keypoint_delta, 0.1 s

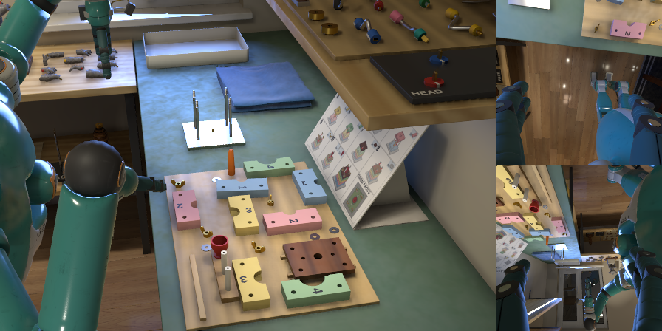R -218 545 821, -11 64 76, -99 1 -15, 126, tips 0 -75 146, 12 74 147, -12 74 147. L -338 530 1353, 0 100 1, 25 1 -97, 126, tips 0 75 145, 12 -74 147, -12 -74 147. Base. Camera 877, 0 52 86, 100 0 0

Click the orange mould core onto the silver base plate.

R500500500501501500501500501t500500500i500500500m500500500 L515517497497499510501501486t500488500i500512500m500512500
